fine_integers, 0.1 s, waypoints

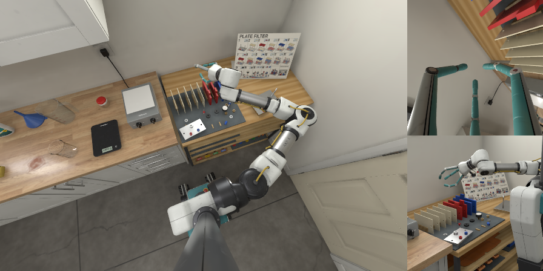R 731 -266 259, 82 21 -52, -35 92 -17, 45, tips 0 -29 200, 25 14 200, -25 15 200. Base. Camera 70 -31 974, 34 -13 -93, -36 -93 0
73146,-26586,25950,-4817,20681,282,4499,0,-2870,20013,2499,1444,19982,-2521,1459,19982,0,0,0

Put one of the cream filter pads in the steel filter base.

75420,-25591,23527,-835,24160,1534,4442,0,-2902,19917,2515,1457,19987,-2536,1470,19987,6,41,1
